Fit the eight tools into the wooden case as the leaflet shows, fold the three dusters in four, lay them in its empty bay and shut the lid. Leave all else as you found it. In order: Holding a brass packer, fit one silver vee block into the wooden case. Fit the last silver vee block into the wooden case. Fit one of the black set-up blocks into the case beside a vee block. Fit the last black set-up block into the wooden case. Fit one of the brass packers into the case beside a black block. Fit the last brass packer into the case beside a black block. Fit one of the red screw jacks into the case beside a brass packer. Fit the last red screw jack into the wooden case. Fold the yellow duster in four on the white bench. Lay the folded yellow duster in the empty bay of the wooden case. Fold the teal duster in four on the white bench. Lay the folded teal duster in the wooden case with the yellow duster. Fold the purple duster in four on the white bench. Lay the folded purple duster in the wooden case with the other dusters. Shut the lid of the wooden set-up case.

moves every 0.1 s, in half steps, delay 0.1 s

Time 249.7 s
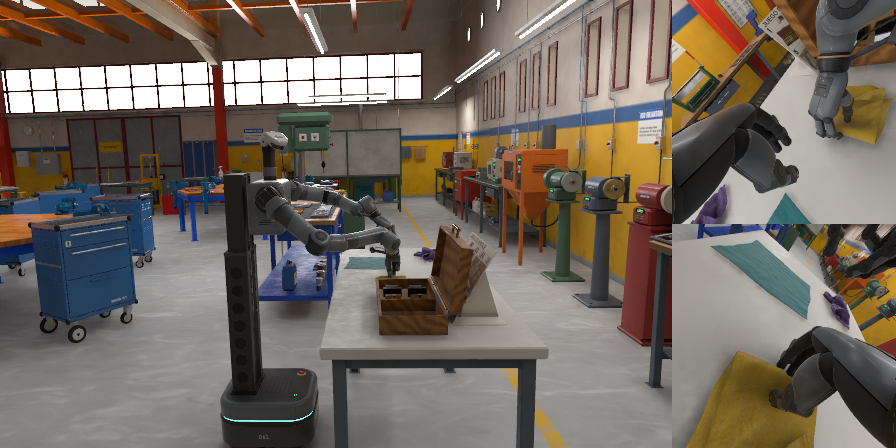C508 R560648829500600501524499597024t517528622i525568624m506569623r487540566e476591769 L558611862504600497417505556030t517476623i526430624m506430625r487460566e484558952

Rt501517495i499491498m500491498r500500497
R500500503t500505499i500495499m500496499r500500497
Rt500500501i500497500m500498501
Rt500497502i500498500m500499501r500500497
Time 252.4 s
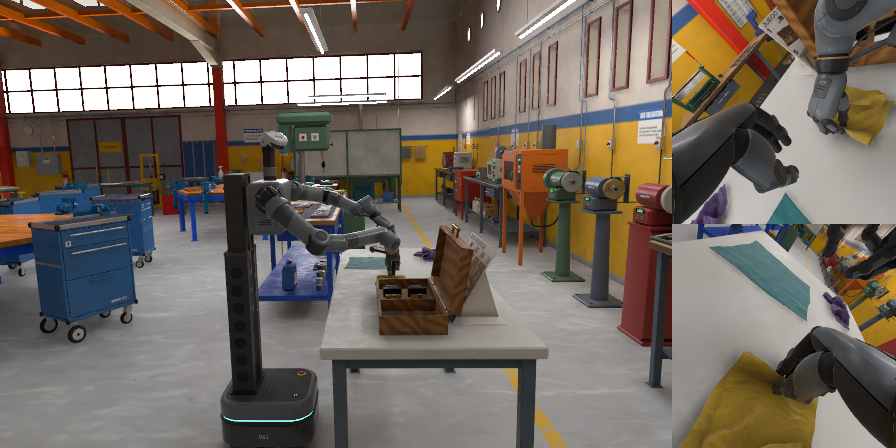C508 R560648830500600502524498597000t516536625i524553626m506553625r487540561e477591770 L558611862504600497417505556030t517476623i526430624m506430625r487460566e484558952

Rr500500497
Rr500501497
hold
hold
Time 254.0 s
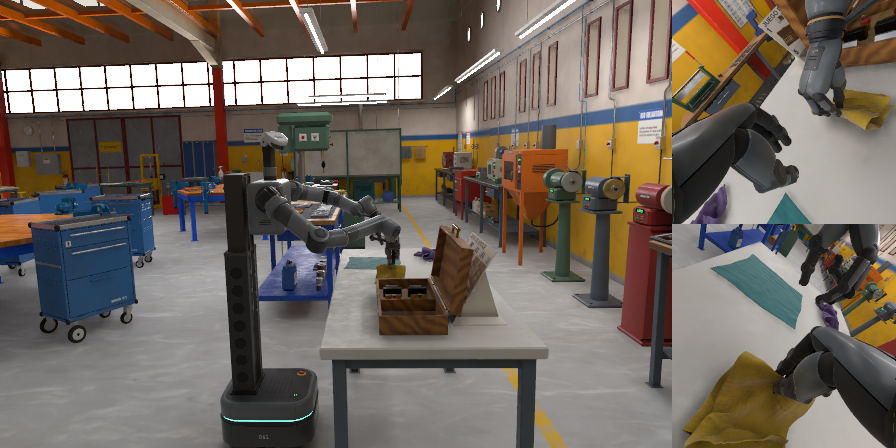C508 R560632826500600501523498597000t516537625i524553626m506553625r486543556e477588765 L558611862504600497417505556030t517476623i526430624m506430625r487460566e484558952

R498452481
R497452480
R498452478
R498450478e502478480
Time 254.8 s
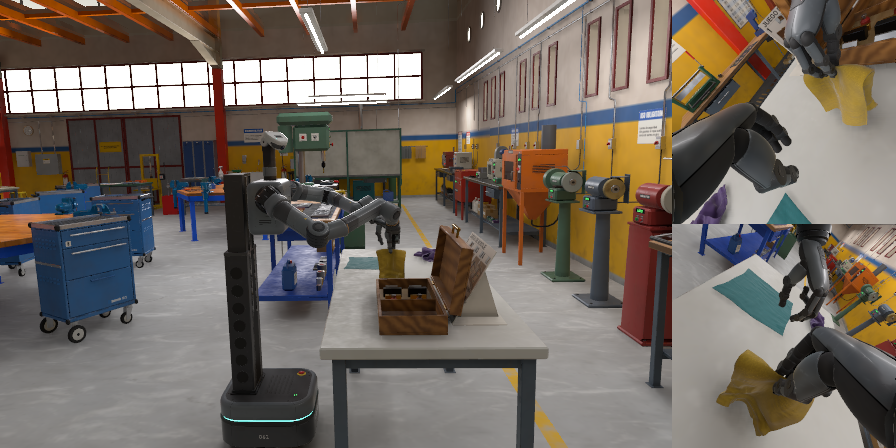C508 R559610817500600502523498597000t516537625i524553626m506553625r486543556e477579756 L558611862504600497417505556030t517476623i526430624m506430625r487460566e484558952

R499456483
R499462483
R498472488
R499484493
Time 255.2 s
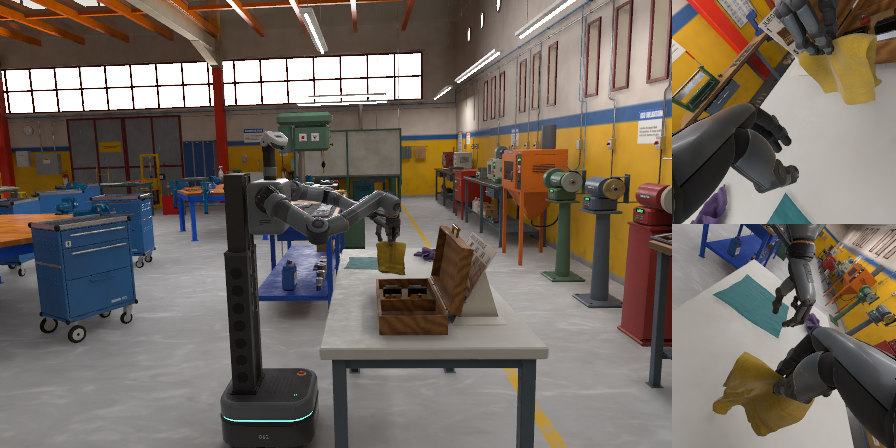C508 R559602813500600502523498597000t516537625i524553626m506553625r486543556e478577755 L558611862504600497417505556030t517476623i526430624m506430625r487460566e484558952

R500492497
hold
hold
hold
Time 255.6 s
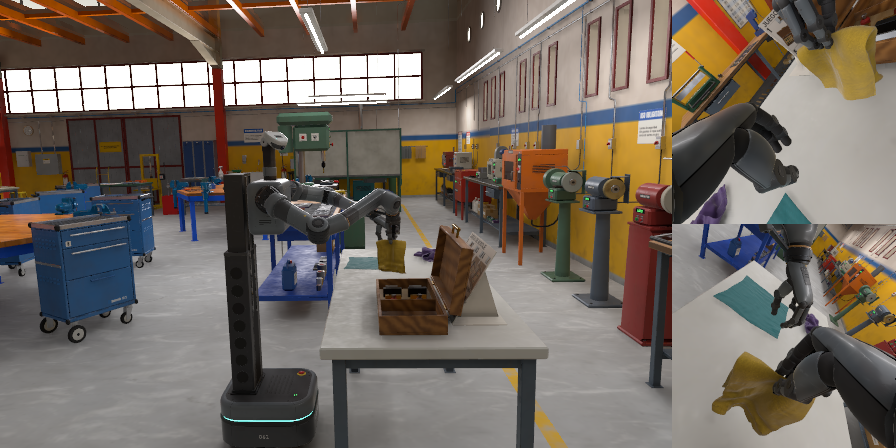C508 R559601813500600502523498597000t516537625i524553626m506553625r486543556e478576754 L558611862504600497417505556030t517476623i526430624m506430625r487460566e484558952

hold
hold
hold
hold
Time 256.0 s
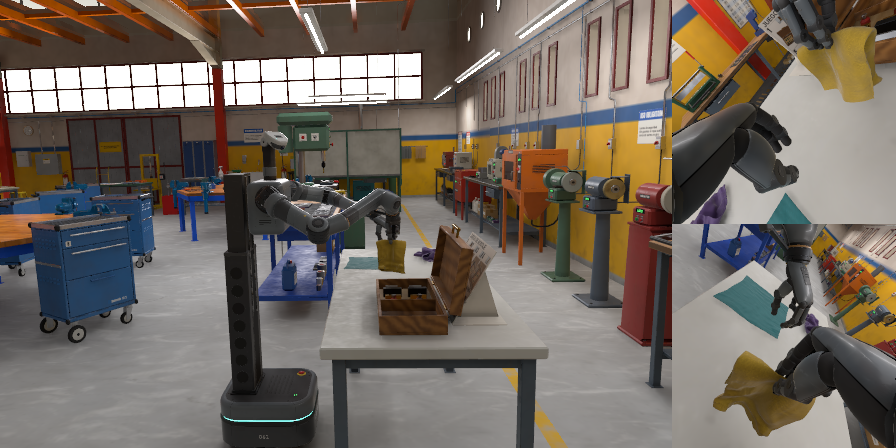C508 R559601813500600502523498597000t516537625i524553626m506553625r486543556e478576754 L558611862504600497417505556030t517476623i526430624m506430625r487460566e484558952

hold
hold
hold
hold
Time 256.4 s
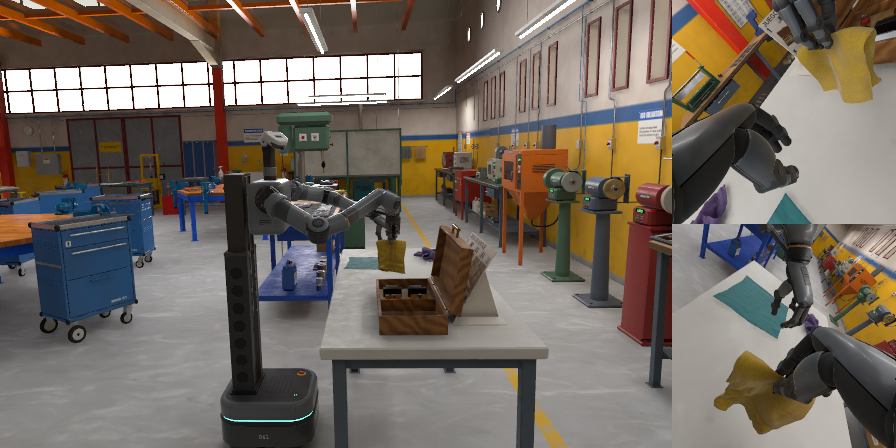C508 R559601813500600502523498597000t516537625i524553626m506553625r486543556e478576754 L558611862504600497417505556030t517476623i526430624m506430625r487460566e484558952

hold
hold
hold
hold
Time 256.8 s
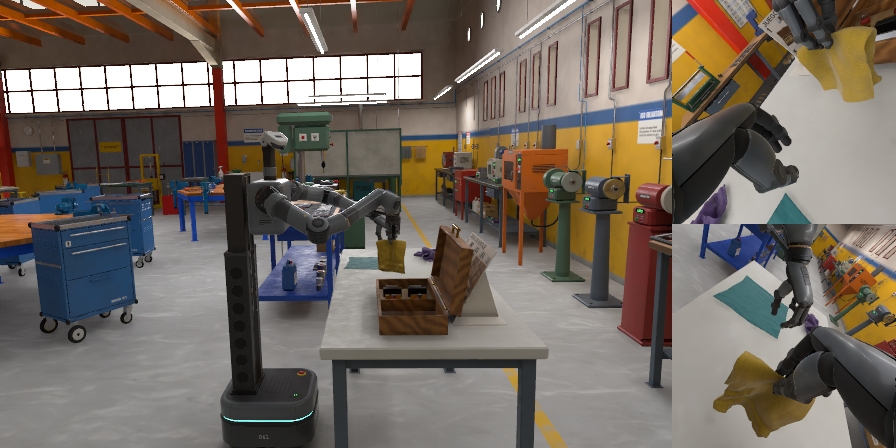C508 R559601813500600502523498597000t516537625i524553626m506553625r486543556e478576754 L558611862504600497417505556030t517476623i526430624m506430625r487460566e484558952

hold
hold
hold
hold
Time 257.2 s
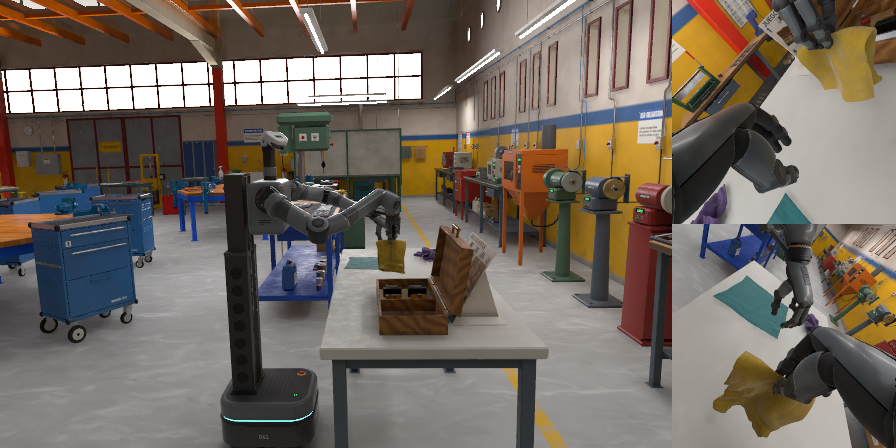C508 R559601813500600502523498597000t516537625i524553626m506553625r486543556e478576754 L558611862504600497417505556030t517476623i526430624m506430625r487460566e484558952

hold
hold
hold
hold
hold
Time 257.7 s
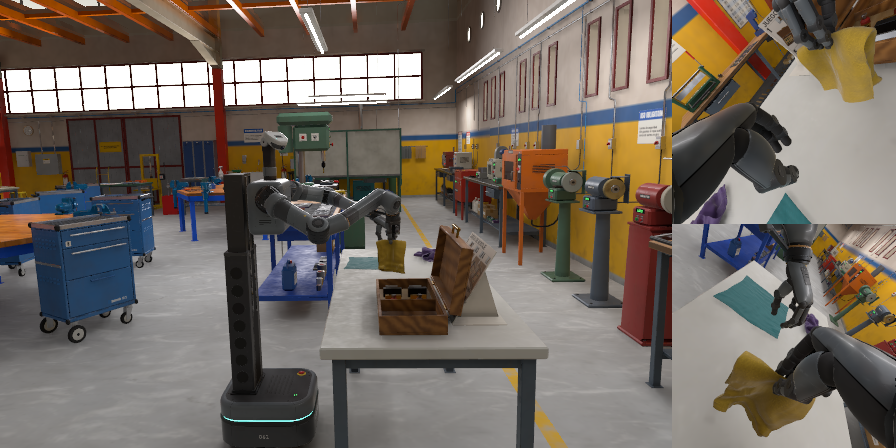C508 R559601813500600502523498597000t516537625i524553626m506553625r486543556e478576754 L558611862504600497417505556030t517476623i526430624m506430625r487460566e484558952

R497498492500502500500
R493494485500504500500
R490490475500508500500
R486488463502512499500
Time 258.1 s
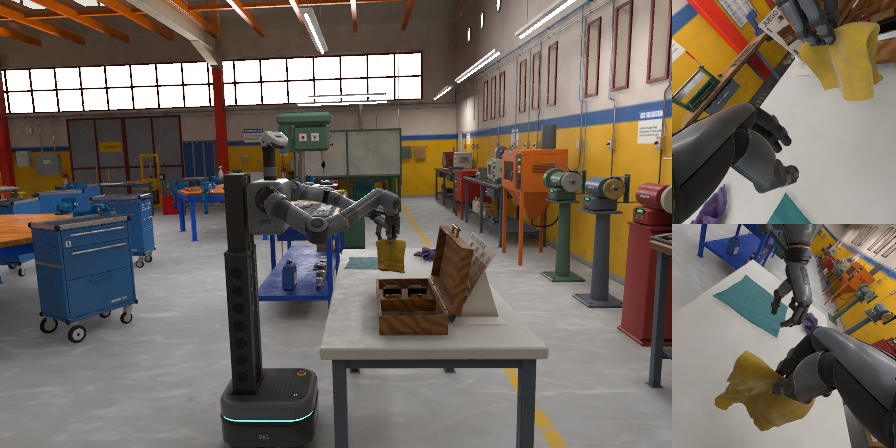C508 R558600811500600502525498597000t516537625i524553626m506553625r486543556e477576753 L558611862504600497417505556030t517476623i526430624m506430625r487460566e484558952

R483484450502514499500
R480480439500518500500
R475478430500520500500
R473478424501522502500
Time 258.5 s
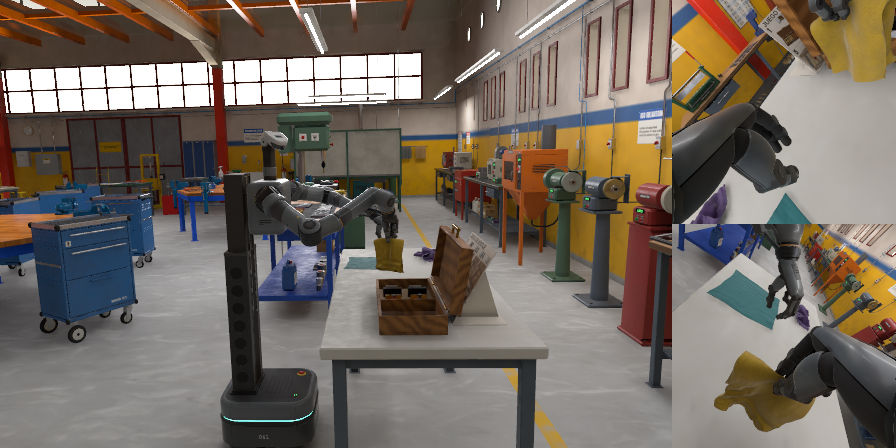C508 R555596799501600502537498593000t516537625i524553626m506553625r486543556e471576746 L558611862504600497417505556030t517476623i526430624m506430625r487460566e484558952

R475478420501524502500
R478482418502526499500
R481486415502528499500
R483490414500530500500
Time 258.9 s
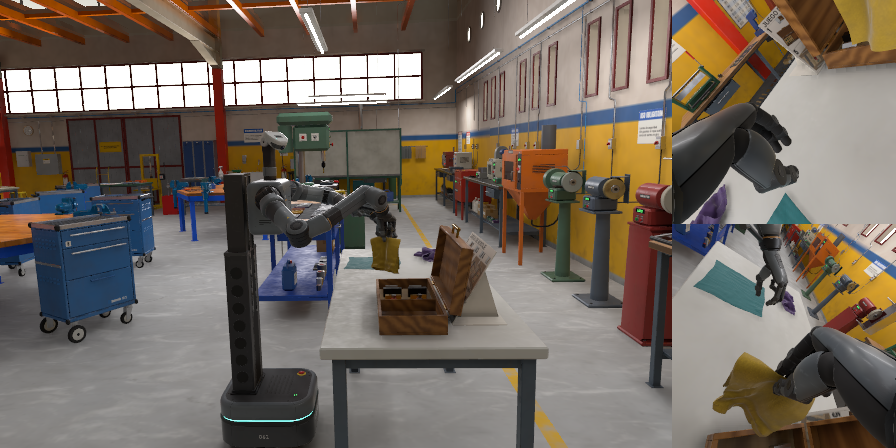C508 R549592782502600503554496584000t516537625i524553626m506553625r486543556e460576737 L558611862504600497417505556030t517476623i526430624m506430625r487460566e484558952

R486492412500530500500
R489496409500532500500
R491498408500534500500
R492500409500532500500
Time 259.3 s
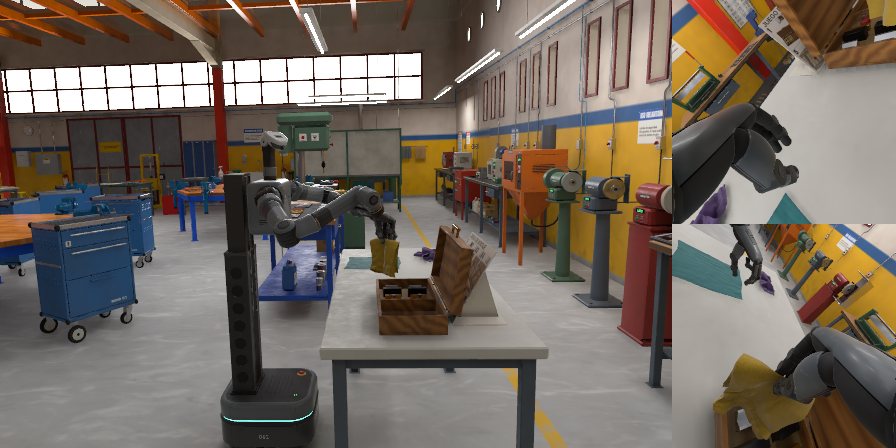C508 R547591762503600503572496569000t516537625i524553626m506553625r486543556e449574730 L558611862504600497417505556030t517476623i526430624m506430625r487460566e484558952

R492500409502532499500
R491500408502534499500
R491500408499534498500
R492500409499532498500
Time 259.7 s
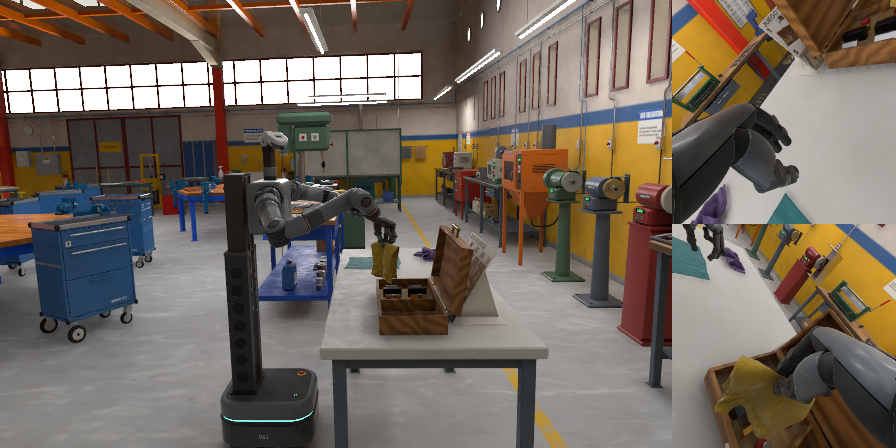C508 R544591740505600503588494547000t515537625i524553626m506553625r486543556e438573726 L558611862504600497417505556030t517476623i526430624m506430625r487460566e484558952

R492500409500532500500
R493500411500532500500
R494502413499532498500
R495504414500530497500
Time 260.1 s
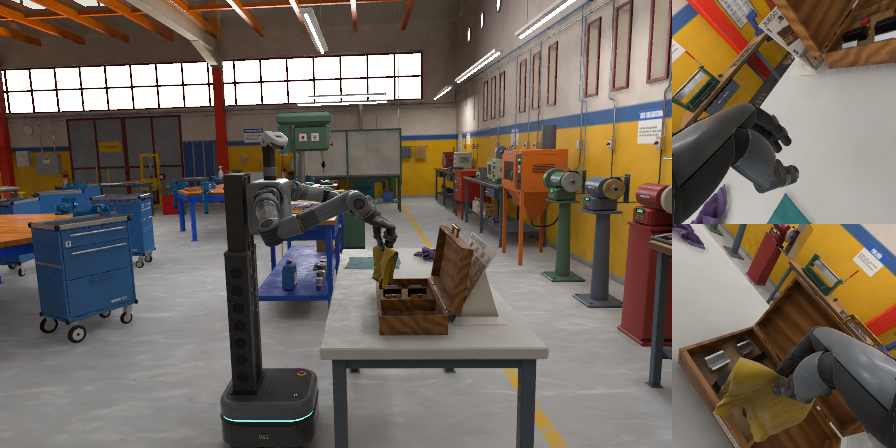C508 R543591720506600501597494524000t515537625i524553626m506553625r486543556e433571725 L558611862504600497417505556030t517476623i526430624m506430625r487460566e484558952

R498504420502526499500
R500504423500524500500e499488496
R504506428499522498500
R505508429499520498500
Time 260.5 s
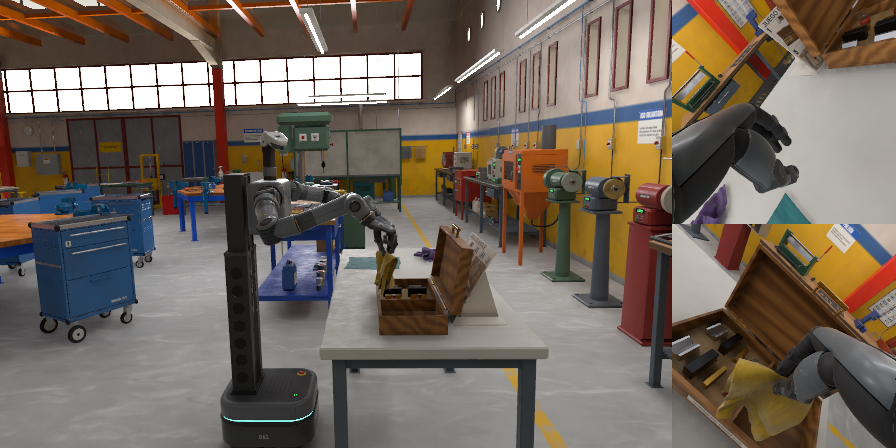C508 R543592703507600501600493506000t515537625i524553625m506553625r486543556e433570725 L558611862504600497417505556030t517476623i526430624m506430625r487460566e484558952

R508508430499520498500
R508510433499520498500
R507510438499518498500
R505508445500514500500
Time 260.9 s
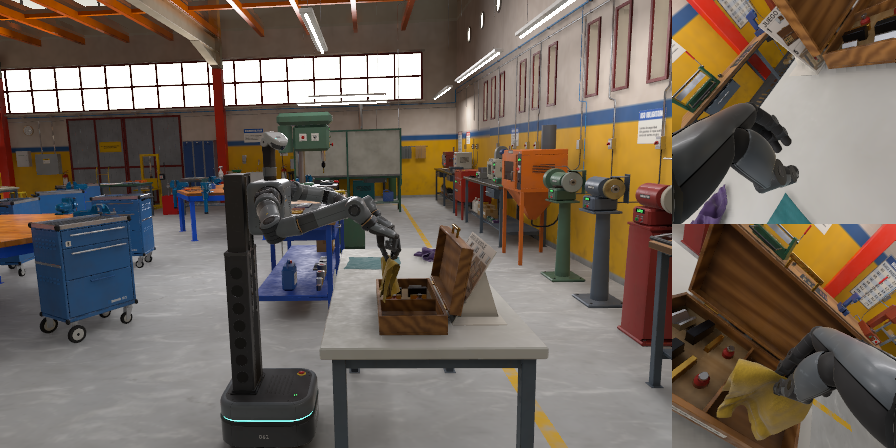C508 R544594690508600500599492493000t515537625i524553625m506553626r486543556e436569725 L558611862504600497417505556030t517476623i526430624m506430625r487460566e484558952

R504506453500512500500
R504504463499510498500
R503504475499508498500
R500500484499506498500
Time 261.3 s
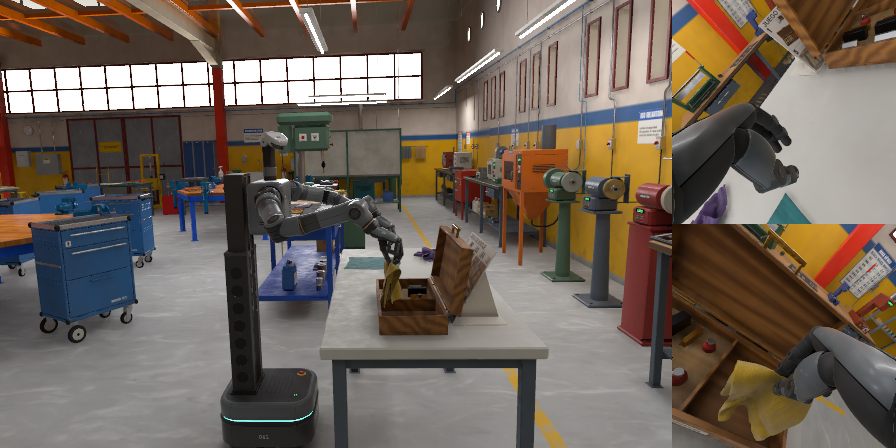C508 R545596681508600499599492485000t515537625i524553625m506553626r486543556e441568725 L558611862504600497417505556030t517476623i526430624m506430625r487460566e484558952

R501498494
hold
R500500500
hold
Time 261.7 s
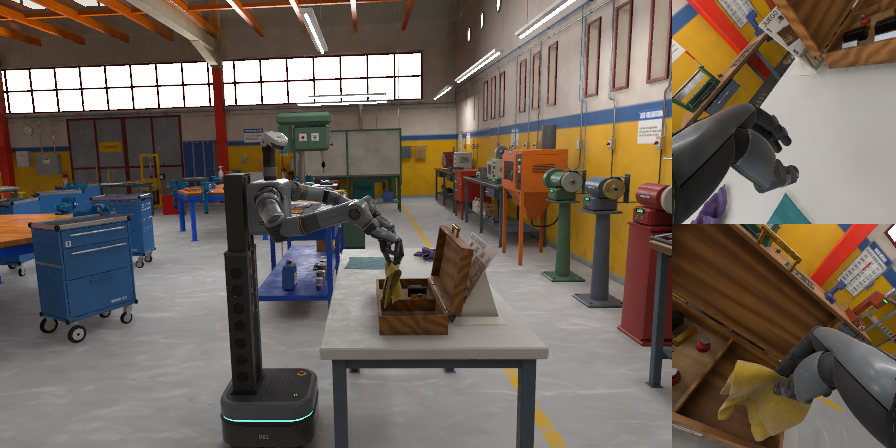C508 R545596680509600499598491484000t515537625i524553625m506553626r486543556e441568726 L558611862504600497417505556030t517476623i526430624m506430625r487460566e484558952

hold
R500506500e500504500 L500508500e500508500
R500522500e500518500 L500522500e500522500
R500538500e500534500 L500538500e500536500
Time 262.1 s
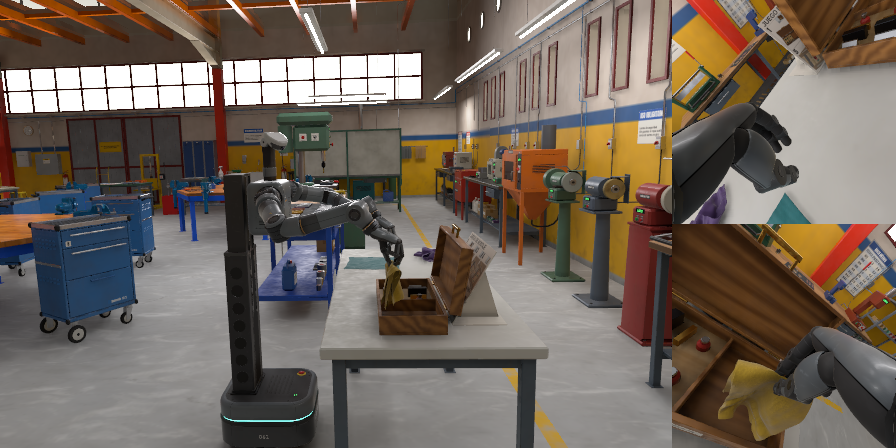C508 R545598680509600499598491484000t515537625i524553625m506553626r486543556e441569726 L558613862504600497417505556030t517476623i526430624m506430625r487460566e484560952

R500550500e500544500 L500550500e500544500
R500550500e500544500 L500550500e500546500
R500542500e500542500 L500542500e500542500
R498538501e500540500 L500538500e500540500
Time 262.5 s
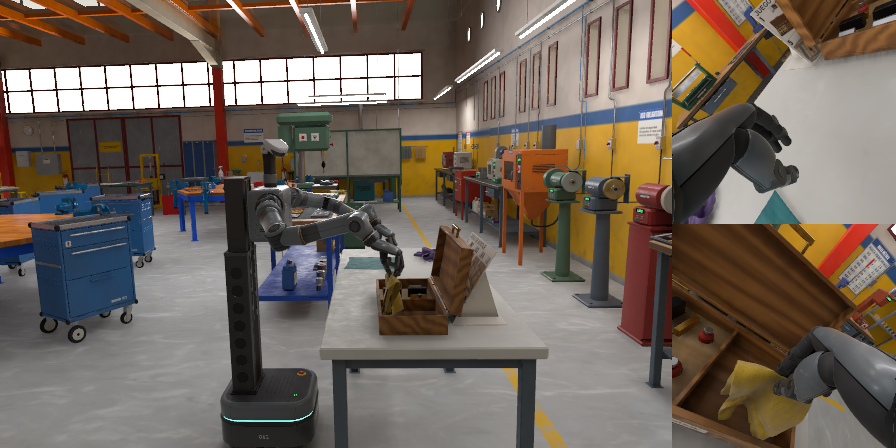C508 R545608680509600499598491484000t515537625i524553625m506553626r486543556e441579726 L558624862504600497417505556030t517476623i526430624m506430625r487460566e484570951

R498534501e500536500 L498534501e500536500
R500522500e502530499 L498522501e501530502
hold
L500500500
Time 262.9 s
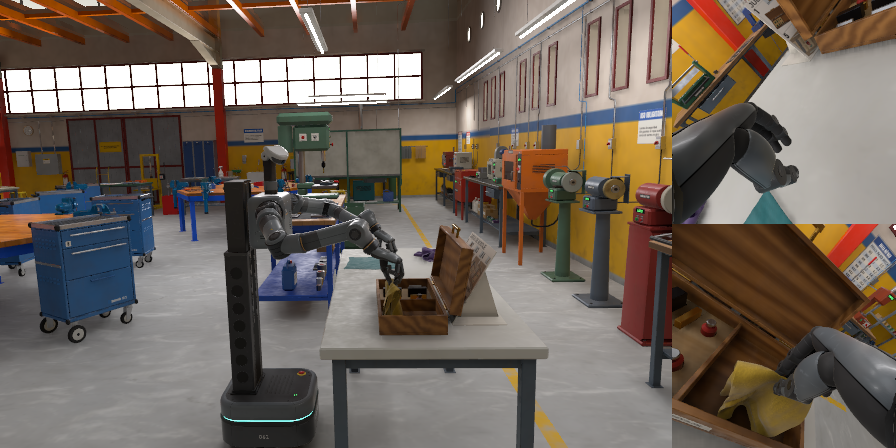C508 R545614680509600499598491484000t515537625i524553625m506553626r486543556e441584726 L558629862504600497417505556030t517476623i526430624m506430625r487460566e484575952

hold
hold
hold
hold
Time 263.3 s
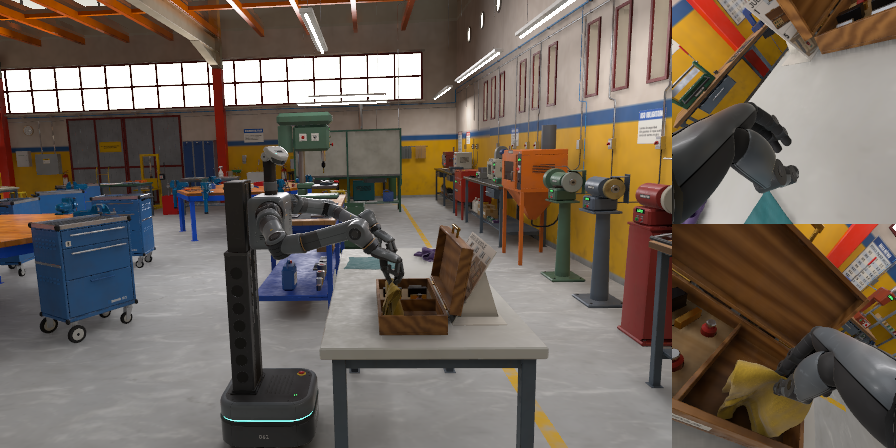C508 R545613680509600499598491484000t515537625i524553625m506553626r486543556e441585725 L558628862504600497417505556030t517476623i526430624m506430625r487460566e484576952

hold
hold
hold
hold
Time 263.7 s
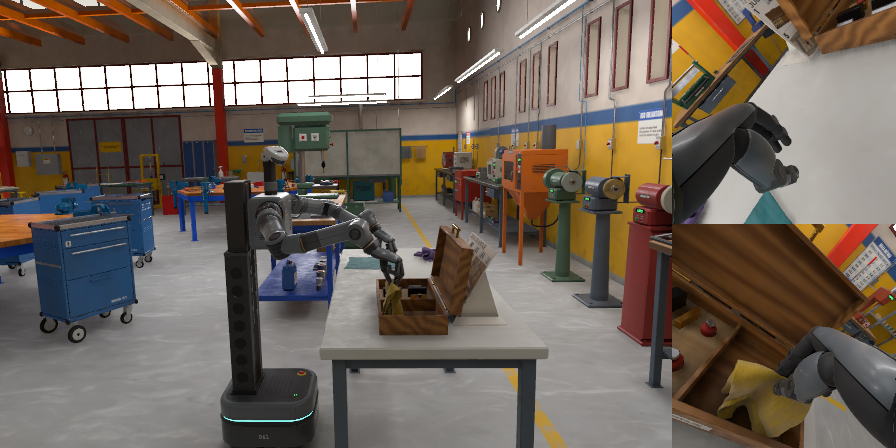C508 R545613680509600499598491484000t515537625i524553625m506553626r486543556e441585725 L558629862504600497417505556030t517476623i526430624m506430625r487460566e484576952

hold
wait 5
R494500502
R487500503
R478500502
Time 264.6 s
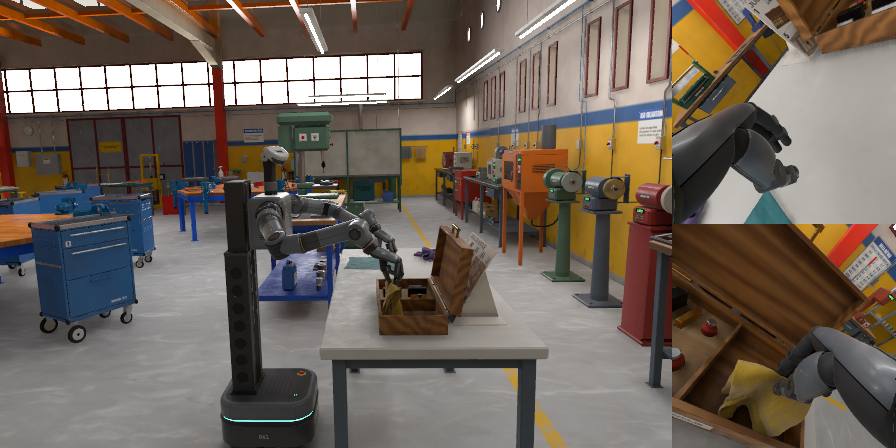C508 R544613680509600499598491484000t515537625i524553625m506553626r486543556e441585725 L558629862504600497417505556030t517476623i526430624m506430625r487460566e484576952

R471500502500498500500
R468504502
R471506502501498502500
R483508501
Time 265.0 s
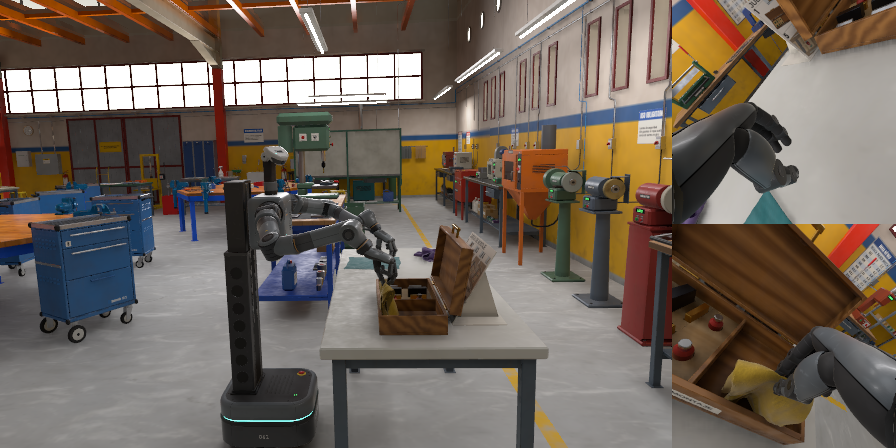C508 R538614680509600499598491484000t515537625i524553625m506553626r486543556e434586724 L558629862504600497417505556030t517476623i526430624m506430625r487460566e484576952

R497512500
R507518499500500500500
R516518500499500498500
R523516500499500496500
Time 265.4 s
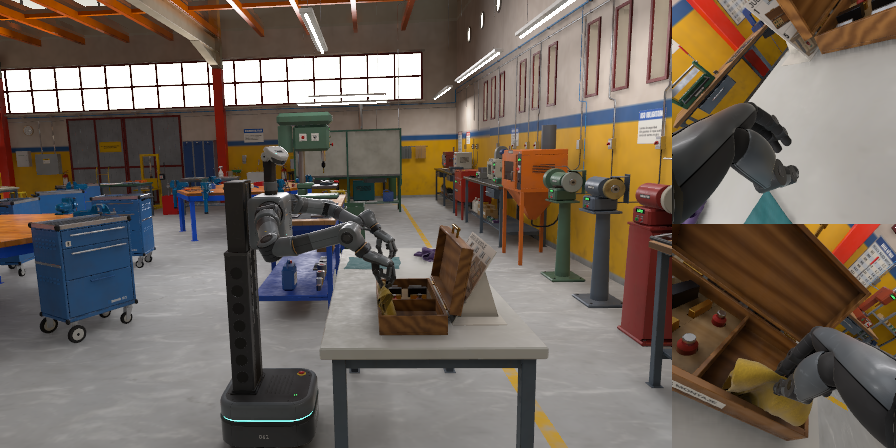C508 R538617680509600499598491485000t515537625i524553625m506553626r486543556e433587724 L558629862504600497417505556030t517476623i526430624m506430625r487460566e484576952

R529514498499502496500
R532514498499502496500
R534512498498502494500
R534512498499502493500
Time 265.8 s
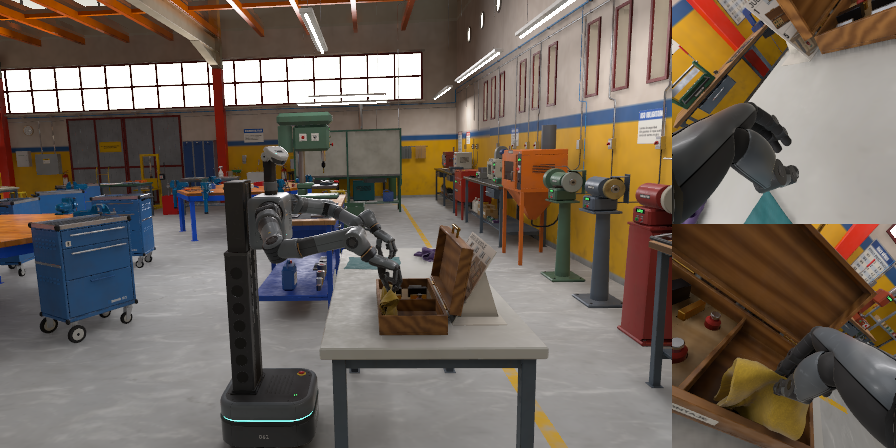C508 R544620680512599498598488484000t515537625i524553625m506553626r486543556e438588726 L558629862504600497417505556030t517476623i526430624m506430625r487460566e484576952

R533514499499502493500
R532516498498502491500
R529518498497502492500
R530518499498500491500
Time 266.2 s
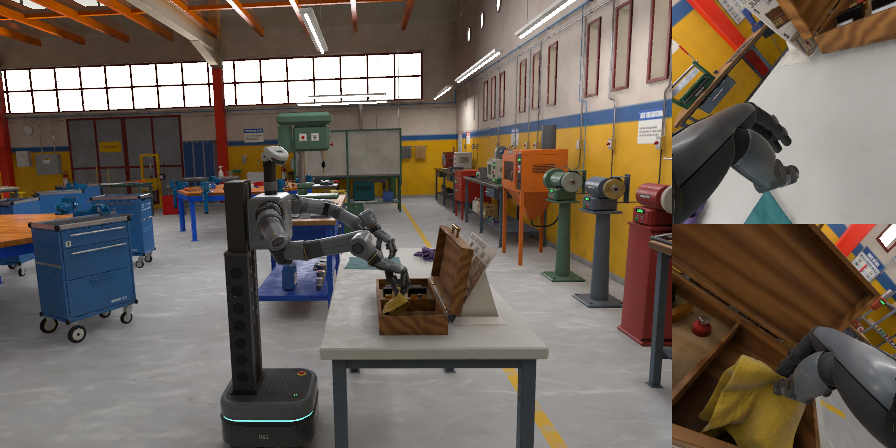C508 R552623679517598497597482483000t515537625i524553626m506553626r486543556e444590728 L558629862504600497417505556030t517476623i526430624m506430625r487460566e484576952

R530518499498500491500
R529518498498502491500
R530516496498502491500
R530520499499502493500
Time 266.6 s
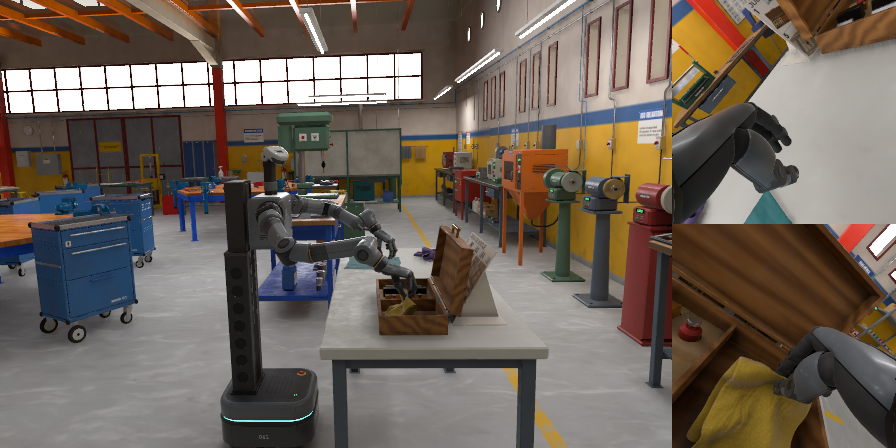C508 R559628679524597496595476483000t515537625i524553626m506553626r486543556e450592731 L558629862504600497417505556030t517476623i526430624m506430625r487460566e484576952

R527520499498502494500
R524520498498502494500
R524520498498502494500
R523522500498502494500
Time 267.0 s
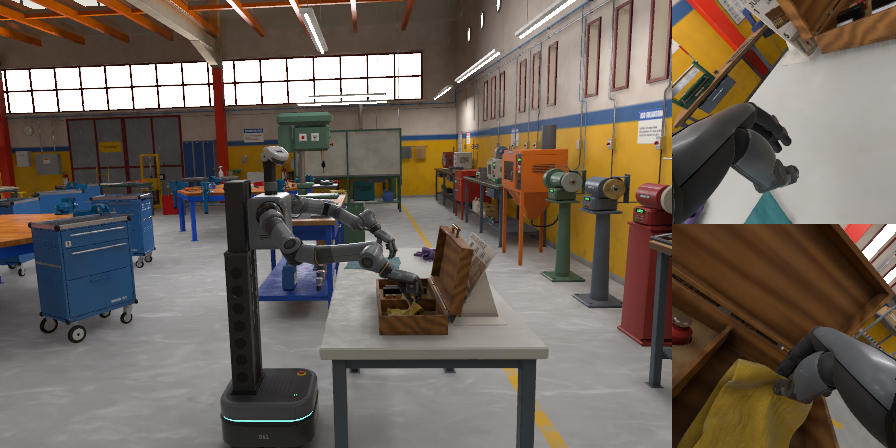C508 R565632678528596495594472482000t515537625i524553626m506553626r486543556e456593735 L558629862504600497417505556030t517476623i526430624m506430625r487460566e484576952

R522522498499500496500
R522524498499500496500
R522522498499502496500
R520524499499502496500
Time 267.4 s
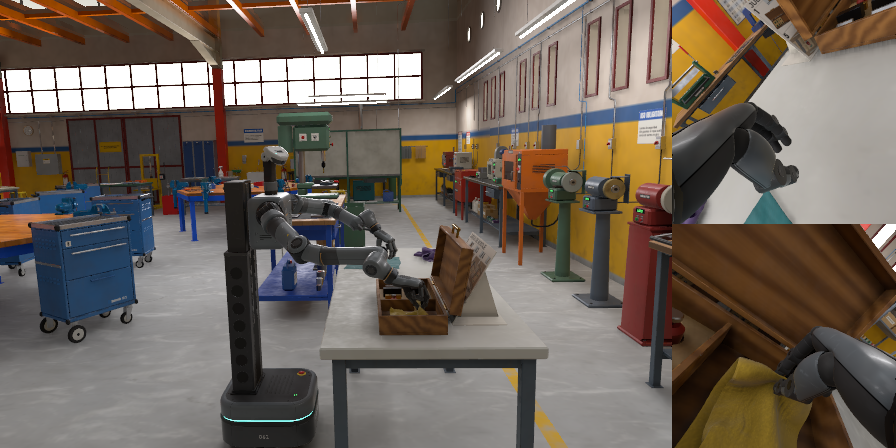C508 R569637678531595494593469482000t515537625i524553626m506553626r486543556e461592737 L558629862504600497417505556030t517476623i526430624m506430625r487460566e484576952

R519520498499502496500
R514514499
R510508500499500498500
R504504499499500498500
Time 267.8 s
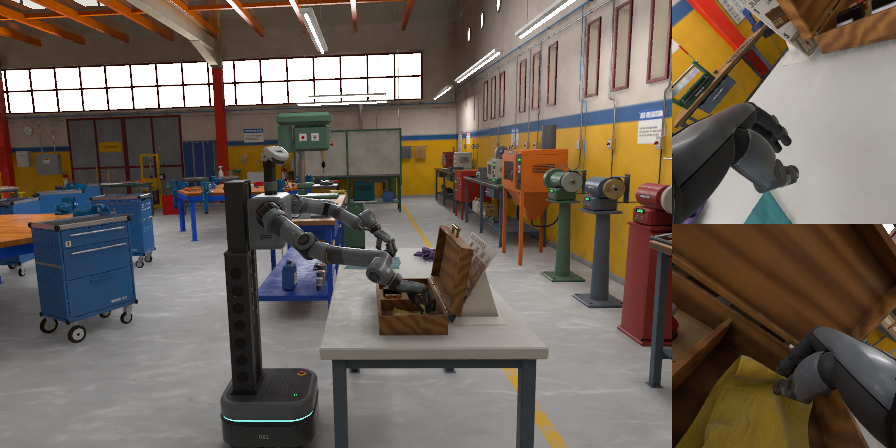C508 R573641678533594493592466481000t515537624i524553626m506553626r486543556e468589741 L558629862504600497417505556030t517476623i526430624m506430625r487460566e484576952

hold
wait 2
Rt505530487m500486492
Rt504520492i499492496m500494495r500499503
Rt502502497i501508500m500506498r500498507
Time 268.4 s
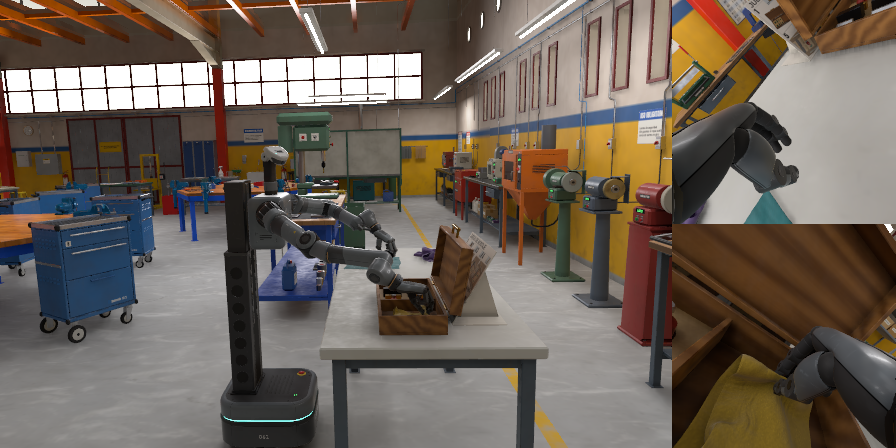C508 R573641678533594493592466481000t515537624i524553625m506553626r486543556e470588742 L558629862504600497417505556030t517476623i526430624m506430625r487460566e484576952

Rt502490499i501511499m500513499
Rt502487500i501513499m500513500r500499506
Rr500500505
Rt500495500i500504500m500503500
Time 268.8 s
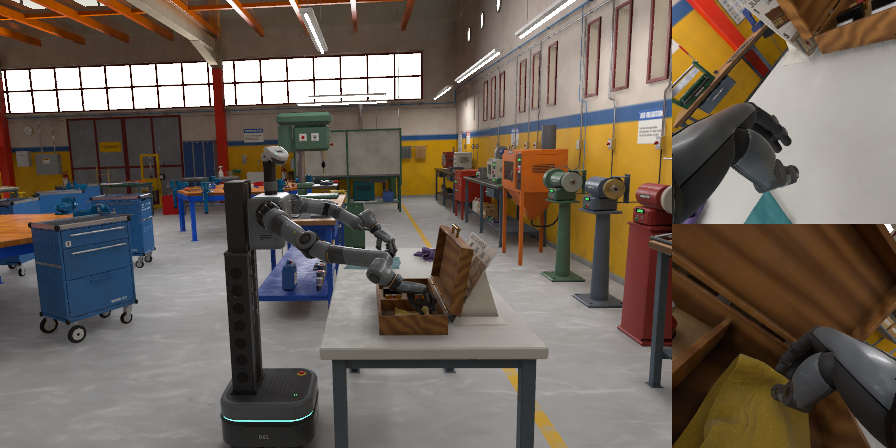C508 R573641678533594493592466481023t517527623i525566624m506567624r487540565e470588742 L558629862504600497417505556030t517476623i526430624m506430625r487460566e484576952

Rr500500502
hold
R497500500
hold
R497500500
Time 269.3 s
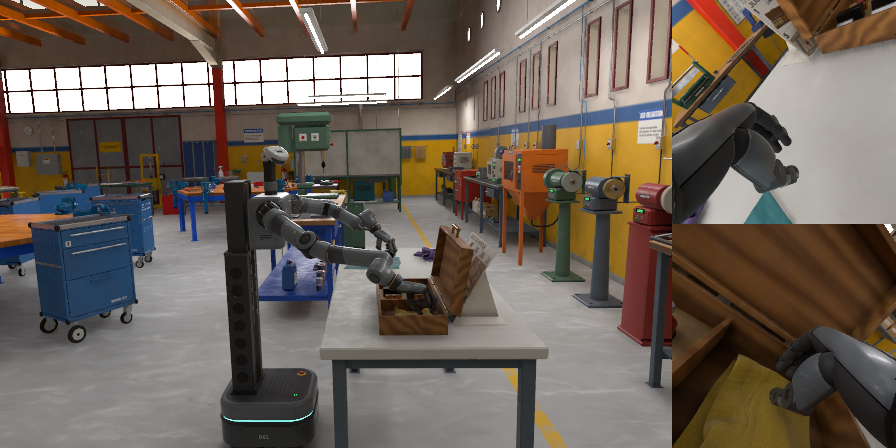C508 R573641678533594493592466481024t517526623i525567625m506568624r487540567e469589741 L558629862504600497417505556030t517476623i526430624m506430625r487460566e484576952

R498498501
R497498500
R496496501t500497500i500503500m500503500
R496490501
